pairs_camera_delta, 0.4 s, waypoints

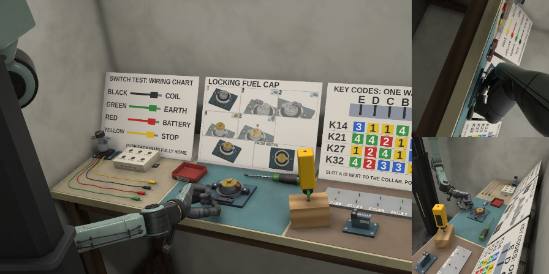R 41 204 1604, 93 8 35, -29 -42 86, 0, tips 22 44 129, 25 66 131, 8 53 85, -13 49 76. Camera 949, -16 -87 -46

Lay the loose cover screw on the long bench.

position x=+3 y=+15 z=+5 rotation rx=+0.2 ry=+0.8 rz=-2.1 thumb thumb_x=+0 thumb_y=+1 thumb_z=-1 index index_x=+0 index_y=-2 index_z=-1 middle middle_x=+0 middle_y=+0 middle_z=+1 ring ring_x=+0 ring_y=+0 ring_z=+0
